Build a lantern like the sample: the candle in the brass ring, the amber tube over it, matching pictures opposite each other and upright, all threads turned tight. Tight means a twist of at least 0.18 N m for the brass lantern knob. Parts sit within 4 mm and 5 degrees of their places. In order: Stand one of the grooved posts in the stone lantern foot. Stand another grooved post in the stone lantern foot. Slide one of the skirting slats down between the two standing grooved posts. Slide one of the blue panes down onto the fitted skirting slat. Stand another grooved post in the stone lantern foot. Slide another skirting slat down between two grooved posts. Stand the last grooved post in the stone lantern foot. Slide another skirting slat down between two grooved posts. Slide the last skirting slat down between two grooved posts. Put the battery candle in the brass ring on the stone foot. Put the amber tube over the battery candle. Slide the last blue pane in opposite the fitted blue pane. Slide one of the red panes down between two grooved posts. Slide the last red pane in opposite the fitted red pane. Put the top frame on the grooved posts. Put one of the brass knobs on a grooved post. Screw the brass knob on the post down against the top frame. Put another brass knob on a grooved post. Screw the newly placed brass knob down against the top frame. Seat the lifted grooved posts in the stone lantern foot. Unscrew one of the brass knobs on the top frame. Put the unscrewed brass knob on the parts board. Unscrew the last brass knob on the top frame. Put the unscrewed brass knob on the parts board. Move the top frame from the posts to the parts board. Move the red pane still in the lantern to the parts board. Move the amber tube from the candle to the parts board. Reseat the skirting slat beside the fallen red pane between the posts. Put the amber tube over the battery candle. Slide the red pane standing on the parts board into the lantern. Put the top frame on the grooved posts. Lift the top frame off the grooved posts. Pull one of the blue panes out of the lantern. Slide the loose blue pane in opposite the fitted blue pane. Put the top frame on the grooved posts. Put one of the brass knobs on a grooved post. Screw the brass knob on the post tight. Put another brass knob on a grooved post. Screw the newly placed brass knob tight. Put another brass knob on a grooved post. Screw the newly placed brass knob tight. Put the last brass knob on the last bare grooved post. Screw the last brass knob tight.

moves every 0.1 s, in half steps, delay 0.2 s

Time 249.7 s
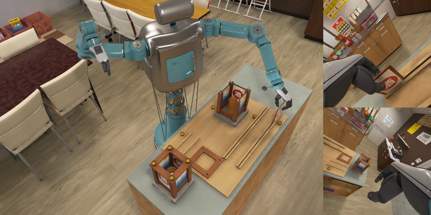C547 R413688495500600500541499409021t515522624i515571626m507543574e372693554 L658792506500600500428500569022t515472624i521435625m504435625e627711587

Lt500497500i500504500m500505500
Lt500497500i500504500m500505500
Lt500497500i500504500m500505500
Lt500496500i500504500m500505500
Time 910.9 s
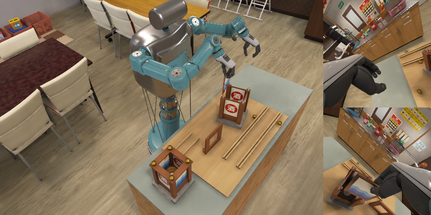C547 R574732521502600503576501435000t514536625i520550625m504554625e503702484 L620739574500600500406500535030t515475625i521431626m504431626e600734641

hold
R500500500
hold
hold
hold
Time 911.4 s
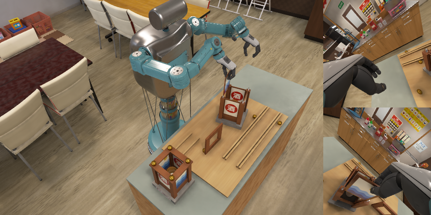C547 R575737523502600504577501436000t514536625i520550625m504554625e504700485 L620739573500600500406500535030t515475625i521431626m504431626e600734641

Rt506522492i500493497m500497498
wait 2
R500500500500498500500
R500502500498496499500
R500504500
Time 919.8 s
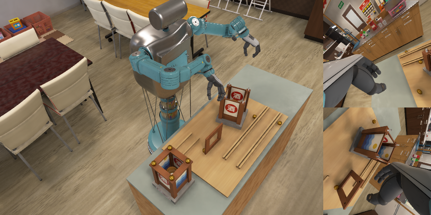C547 R551754496485562423588544519046t515516624i521577625m504577625e492692476 L620739574500600500406500535030t515475625i521431626m504431626e600734641

R478514479480474518500
R480516479481474516500
R479518481481474516500
R479520481481474516500
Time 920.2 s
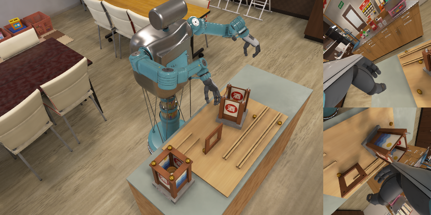C547 R547756490494549413576558528046t515516624i521577625m504577625e489691474 L620739573500600500406500535030t515475625i521431626m504431626e600734641

R481522482480474518500e494490498
R483524483480474518500
R484526485479474515500
R484528485481472516500
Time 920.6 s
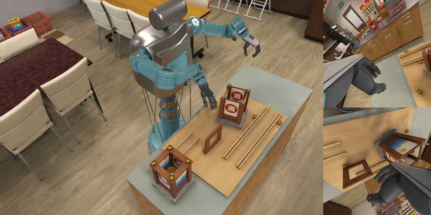C547 R544759487505538407564570532046t515516624i521577625m504577625e487691474 L620739573500600500406500535030t515475625i521431626m504431626e600734641

R484530487480472518500
R484532487480474518500
R485534488481474516500
R486534486481474516500e500520496
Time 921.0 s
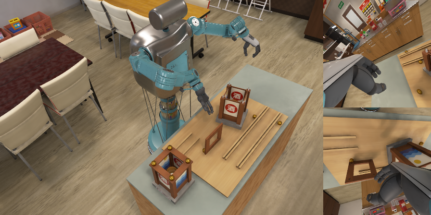C547 R541765483523523405546583531046t515516624i521577625m504577625e487691473 L620739573500600500406500535030t515475625i521431626m504431626e600734641

R487536489481474516500e494536489
R487538489480474518500e492542488
R488538487480474518500e486542486
R488538487481474516500e485540488
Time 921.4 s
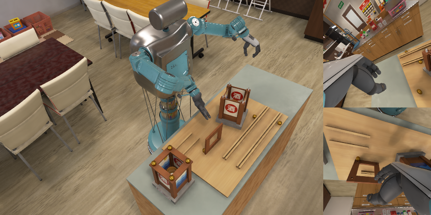C547 R538772481539514409530592526046t515516624i521577625m504577625e487696472 L620739573500600500406500535030t515475625i521431626m504431626e600734641

R487538489481474516500e484536487
R487536489481472516500e482538491
R488536487480472518500e480534490
R492536482480474518500e478530489
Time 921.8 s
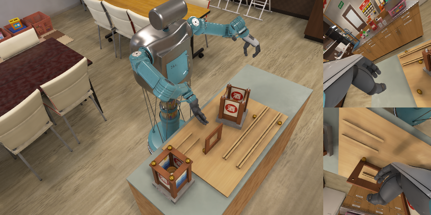C547 R536780478555507416513598516046t515516624i521577625m504577625e484704470 L620739573500600500406500535030t515475625i521431626m504431626e600734641

R502534477482476514500e480530492
R516524470487482510500e476522490
R524514466493490506500e478514491
R518506475e485506494
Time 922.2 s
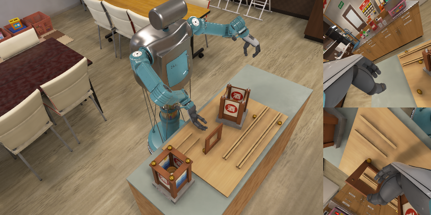C547 R536787474569503427500600504046t515516624i521577625m504577625e480711468 L620739573500600500406500535030t515475625i521431626m504431626e600734641

Re494502498
hold
hold
hold
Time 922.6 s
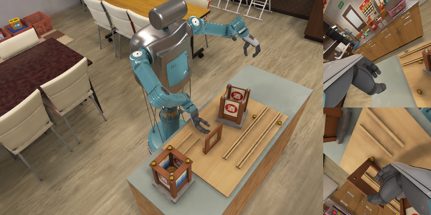C547 R540789470571503429498600502046t515516624i521577625m504577625e477713467 L620739573500600500406500535030t515475625i521431626m504431626e600734641

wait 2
R513500490e491508496
R523502481e485512494
R522502476e484516496
R519502479e490512498
R518500481e494510500
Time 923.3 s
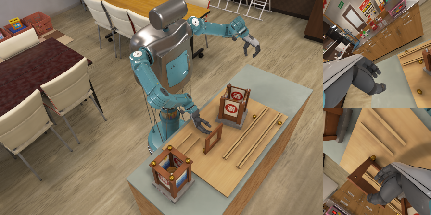C547 R541789469570503429499600502046t515516624i521577625m504577625e475715466 L620739574500600500406500535030t515475625i521431626m504431626e600734641

R518500481e494506498
R511502489e496504499
Re498502499
R502498501
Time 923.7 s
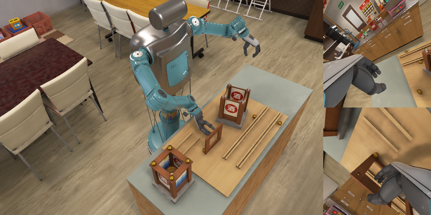C547 R546789464570503429498600502046t515516624i521577625m504577625e474717466 L620739574500600500406500535030t515475625i521431626m504431626e600734641

hold
Rt500505500i500495500m500495500
hold
Rt500505500i500495500m500495500
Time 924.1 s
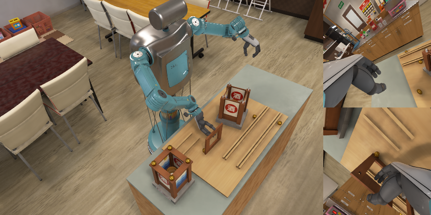C547 R547789464571503429498600502046t515516624i521577625m504577625e474717466 L620739573500600500406500535030t515475625i521431626m504431626e600734641

Rt500504500i500495500m500495500
Rt500504500i500495500m500495500
Rt500504500i500495500m500495500
Rt500504500i499500500m499500500
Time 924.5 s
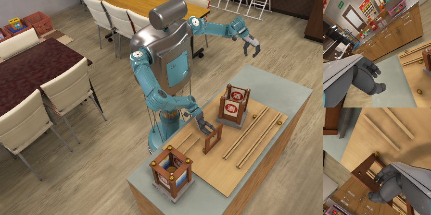C547 R547789464571503429498600502035t515521624i521571625m504571625e474717466 L620739573500600500406500535030t515475625i521431626m504431626e600734641

Rt500501500i500499500m500499500
R500500500t501509498i500493498m500496499
Rt502518495i500486496m500492497
Rt502525492i499482494m500490496
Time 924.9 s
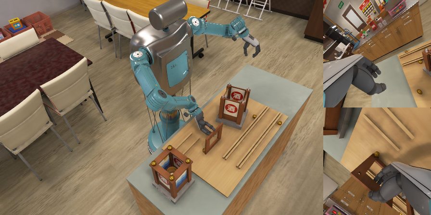C547 R547789464571503429498600502031t515524625i521569626m504569626e474717466 L620739573500600500406500535030t515475625i521431626m504431626e600734641

Ri499484495
Rt502525492i499483495
Rm501491497
hold
